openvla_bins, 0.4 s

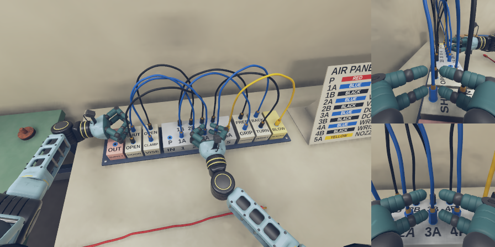R 73 6 655, -14 -78 61, 99 -10 10, 16, tips 19 -16 109, 19 16 109, -19 16 109, -19 -15 109. L -196 -4 662, 97 -16 16, 23 80 -55, 15, tips 19 16 109, 19 -15 109, -19 -15 109, -19 16 109. Base. Head 0 54. Camera 643, 0 -58 -81

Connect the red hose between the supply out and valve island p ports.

133 157 104 128 128 128 35 128 129 128 128 127 128 128 127 128 128 129 128 98 132 121 128 128 128 34 128 128 128 128 128 128 128 128 128 128 128 128 128 128 128 128 128
